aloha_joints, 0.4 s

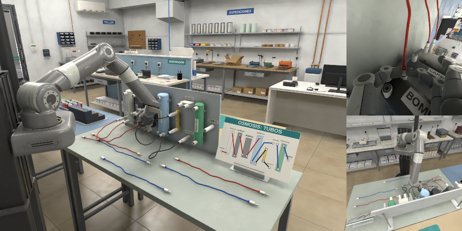R joints -45 64 -25 89 -60 -73 46, 560 482 110, -9 76 -64, -34 59 74, 6, tips 0 -16 158, 30 94 176, 0 13 160, -30 108 170. Torso joints 927. Base. Camera 232 -1011 670, 33 89 -31, 94 -35 -1
[-0.791, 1.122, -0.436, 1.551, -1.052, -1.281, 0.806, 0.04, 0.000, -0.016, 0.158, 0.030, 0.094, 0.176, 0.000, 0.013, 0.160, -0.030, 0.108, 0.170, 0.927, 0.000, 0.000, 0.000]

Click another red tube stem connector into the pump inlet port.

[-0.788, 1.123, -0.435, 1.548, -1.054, -1.282, 0.808, 0.07, 0.000, -0.019, 0.158, 0.030, 0.094, 0.176, 0.000, 0.016, 0.161, -0.030, 0.108, 0.170, 0.927, 0.000, 0.000, 0.000]
